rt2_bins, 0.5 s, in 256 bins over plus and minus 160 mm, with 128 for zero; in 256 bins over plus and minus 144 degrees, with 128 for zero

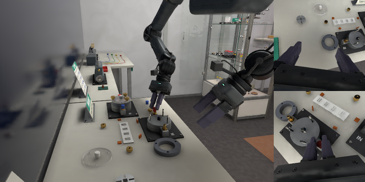R 296 -66 924, 54 37 -75, 57 -82 0, 17. L 331 263 1030, 55 -38 -74, -57 -82 0, 94. Base. Camera 742 680 1299, -41 -85 -33, -90 43 -1

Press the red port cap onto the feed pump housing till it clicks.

0 128 128 113 128 128 128 255 128 128 128 128 128 128 0 128 128 128
